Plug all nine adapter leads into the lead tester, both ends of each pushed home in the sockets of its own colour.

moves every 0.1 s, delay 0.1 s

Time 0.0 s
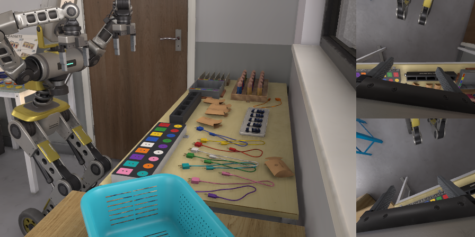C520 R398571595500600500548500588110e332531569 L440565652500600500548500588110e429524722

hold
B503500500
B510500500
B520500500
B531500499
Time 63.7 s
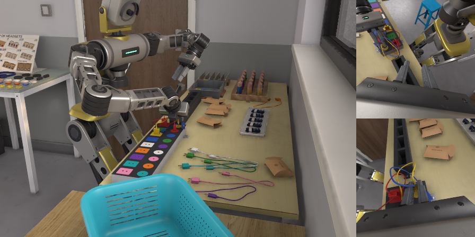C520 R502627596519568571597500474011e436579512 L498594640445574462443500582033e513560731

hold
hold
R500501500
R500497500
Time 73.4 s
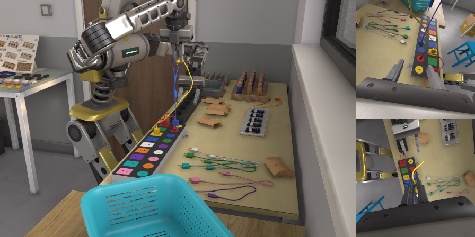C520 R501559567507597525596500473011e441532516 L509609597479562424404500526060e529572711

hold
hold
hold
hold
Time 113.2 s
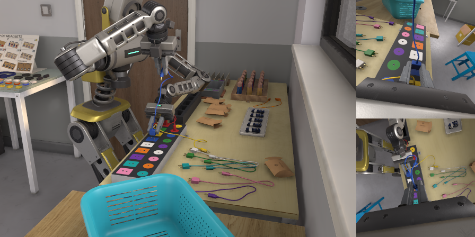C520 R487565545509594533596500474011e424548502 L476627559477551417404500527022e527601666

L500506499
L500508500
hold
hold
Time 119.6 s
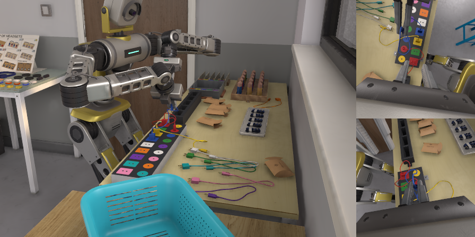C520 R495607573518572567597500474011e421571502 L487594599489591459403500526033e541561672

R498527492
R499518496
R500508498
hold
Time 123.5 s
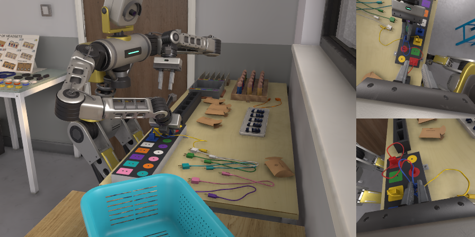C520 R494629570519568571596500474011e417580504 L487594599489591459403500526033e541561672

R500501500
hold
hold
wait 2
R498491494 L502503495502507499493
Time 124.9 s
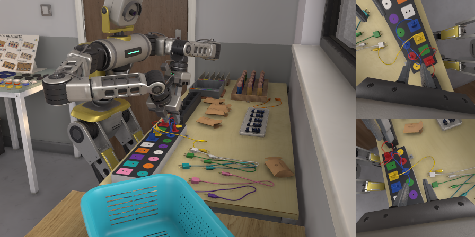C520 R496608542524581553591500458037e411568501 L497605581486599491444500583026e538562651

R510477451487511507500 L526520466504534489500
R510478453488511507500 L527522465502534488500
R509478455488511508500 L527523464500534487500
R507481462490509507500 L527523465499533488500
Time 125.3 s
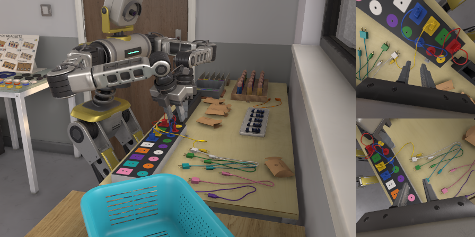C520 R500598522522592533583500444037e416562501 L508614567501600500491500600026e532561636

R506486470492507505500 L526522467498531489500
R504491479494505504500 L522520472498526490500
R503494487496503503500 L517516478497521492500
R501497493 L512511485497515495500
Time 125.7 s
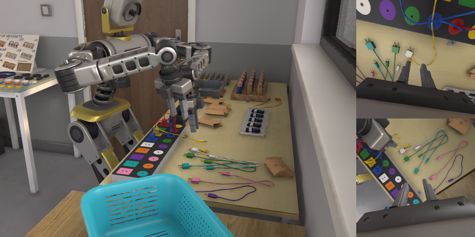C520 R502592510517596521577500436037e422558501 L517623554515599495533499595026e526563627

L508507490498510496500
R500500500 L504504495
hold
L500500500
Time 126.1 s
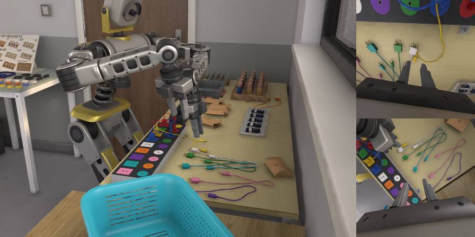C520 R502592509517597520576500435037e423557501 L520626550519598491544499590026e524564625

hold
hold
L503507499497500494500
L506515498494501488500
L507520497492501484500
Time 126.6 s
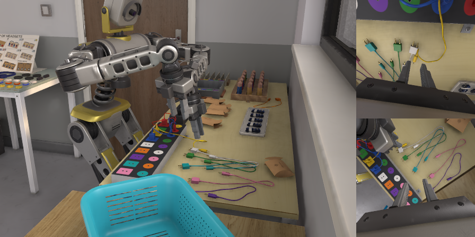C520 R502592509517597520576500436037e423557501 L521628550525596488544500590026e524564626

L508520497491501484500
L506520497493501488500
L505519498496500493500
L503515498499500496500
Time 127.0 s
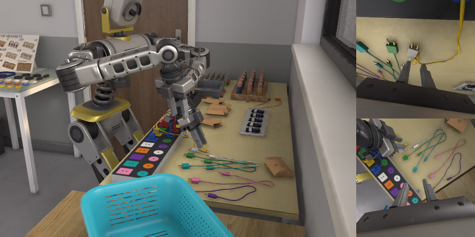C520 R502592509517597520576500436037e423557501 L524636549543588478545500589026e524567626

L502510499
L501505500500500500500
hold
hold
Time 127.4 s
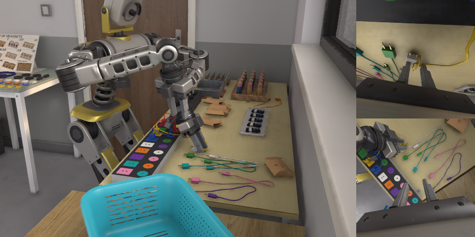C520 R502592509517597520576500436037e423557501 L525640548545586477545500589026e523569625

hold
L500501500500500500474
hold
hold
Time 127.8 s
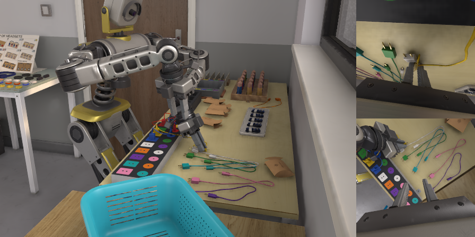C520 R502592509517597520576500436037e423557501 L525640548545586477545500589011e523570625

hold
hold
hold
L502490500502500503500
L504479502504499507500
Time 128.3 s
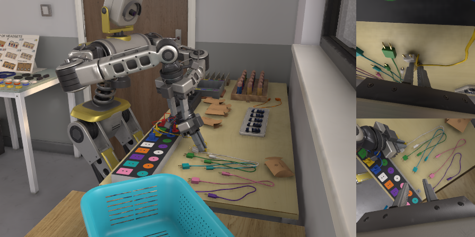C520 R502592509517597520576500436037e423557501 L525640548544587477545500589011e523570625

L502469510507495514500
L496465520509491521500
L491466529511489527500
L489469534511487530500
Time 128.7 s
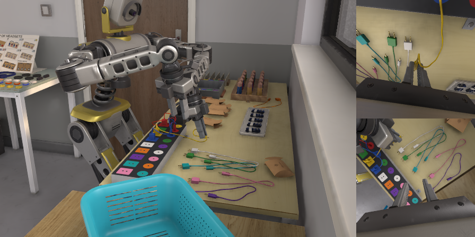C520 R502592509517597520576500436037e423557501 L524626554524597490537501593011e527564628

L488471536510486532500
L487473536508486532500
L486478535507486532500
L486483534505486533500
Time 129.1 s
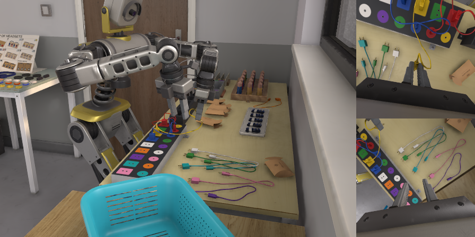C520 R502592509517597520576500436037e423557501 L519614569479598503518501598011e533563638

L485488532503486533500
L485494530502486533500
L485499528500485533500
L485503526498485532500
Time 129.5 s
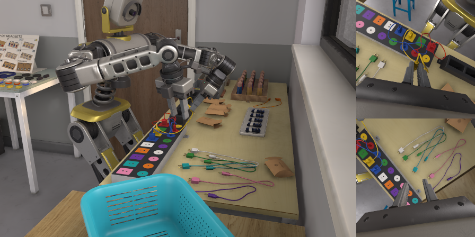C520 R502592509517597520576500436037e423557501 L513610582435576497496501600011e537572653

L484506525496486531500
L485508523495487529500
L489516518495490522500
L493523511497493514500
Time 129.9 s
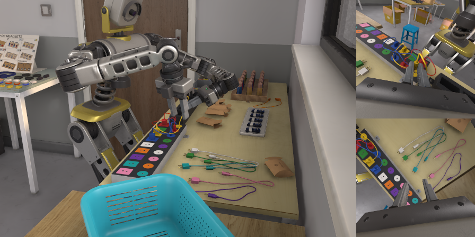C520 R502592509517597520576500436037e423557501 L507613593412541477475500597011e535587672

L497521505
L499515502499499501500
L500508500
L500504499500500500500
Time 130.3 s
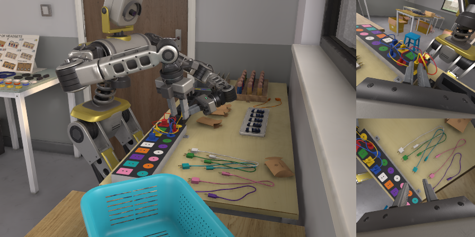C520 R502592509517597520576500436037e423557501 L505620595410533472471500596011e532595678

hold
L500500500
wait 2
L497504499
L495508498
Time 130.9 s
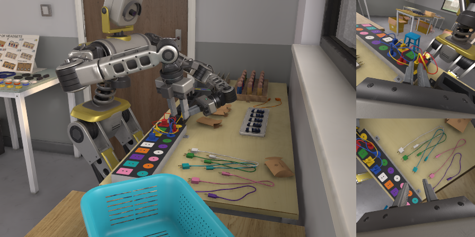C520 R502592509517597520576500436037e423557501 L506621595410533473471500596011e532595677

L492510498
L492510498
L492509498
L493508498
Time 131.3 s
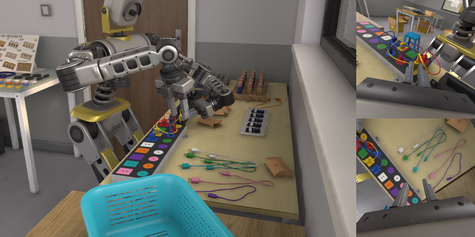C520 R502592509517597520576500436037e423557501 L503625594410533473471500596011e530597677

L495506498
L498505499
L500506500
L500508500
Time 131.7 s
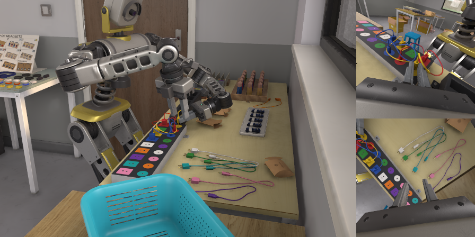C520 R502592509517597520576500436037e423557501 L501627593409532473471500596011e530598676

hold
hold
L500503500
L500499500
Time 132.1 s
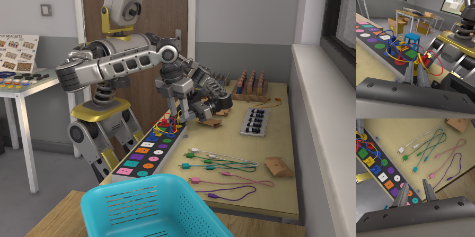C520 R502592509517597520576500436037e423557501 L501627593409531472471501596011e530598676

L499498500
L498498499
L499500499
L500502500
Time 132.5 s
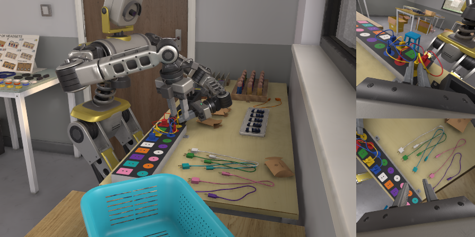C520 R502592509517597520576500435037e423558501 L500626593410533472471500596011e530598677

L500505500
L500506500
hold
hold
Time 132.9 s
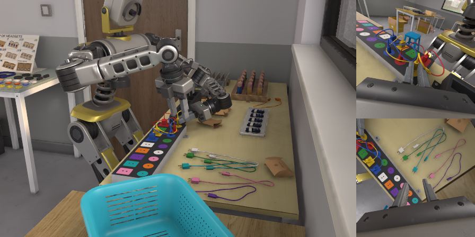C520 R502592509517597520576500436037e423557501 L500627593409532472471500596011e529599676

hold
L501506501
L501509501
L501512501
L501514501
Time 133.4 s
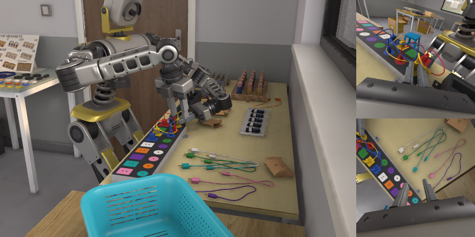C520 R502592509517597520576500436037e423557501 L500628593409531472471501596011e529599676

L501515501
L501518501
hold
L501517501
